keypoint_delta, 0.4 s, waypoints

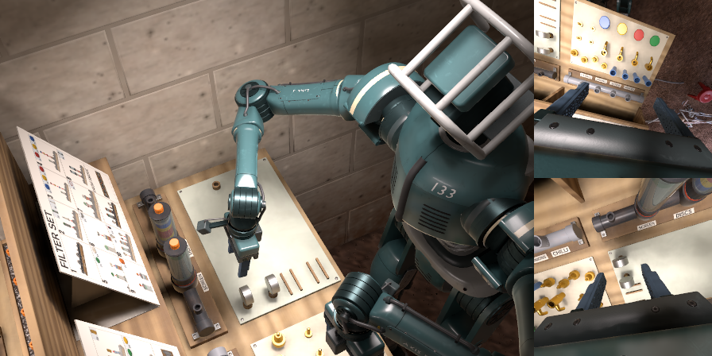R -136 1333 824, -16 99 -6, -35 0 94, 60. L 90 1117 491, 0 100 0, 48 0 -88, 110. Base. Camera 1530, -4 78 62, 100 5 0

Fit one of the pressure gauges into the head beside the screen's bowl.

R511604491505499499495500495 L500500500 B500500500
